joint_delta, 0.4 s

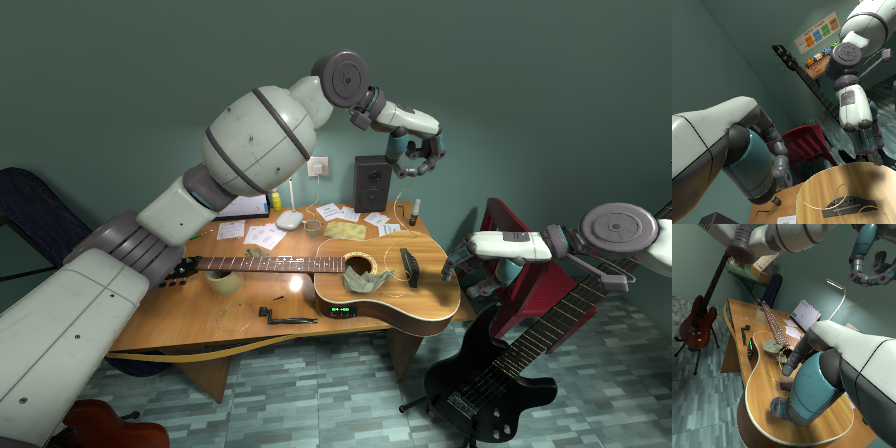R joints -14 86 30 124 120 -40 -41, 525 -316 192, 1 30 -95, 57 78 26, 23, tips 21 28 153, 22 88 155, 8 55 93. L joints 99 13 -55 95 83 -69 -12, 685 -232 376, 3 -27 -96, -11 96 -27, 0, tips 24 -49 134, 28 -66 135, 9 -55 81. Torso joints 425. Base. Head -6 40. Camera 225 -8 637, 76 -8 -64, -10 -99 0

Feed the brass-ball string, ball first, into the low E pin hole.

R472458530584435501612499t500500500i500500500m500500500 L512483488447484520499500t501496498i501504498m500500500 B500500500 E500500
